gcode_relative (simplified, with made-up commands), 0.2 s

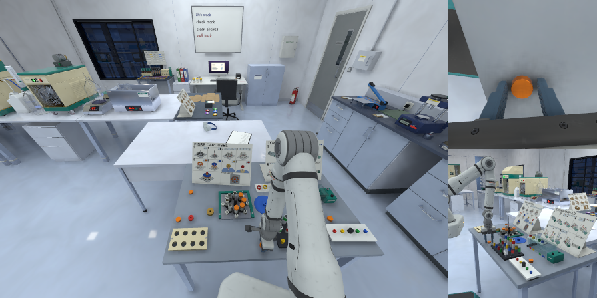R 363 74 15, 0 0 -100, 97 23 0, 40. Base. Camera 7 174 857, 77 22 -60, 28 -96 0

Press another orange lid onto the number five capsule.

G91 G1 X0.2 Y-0.3 Z-0.4
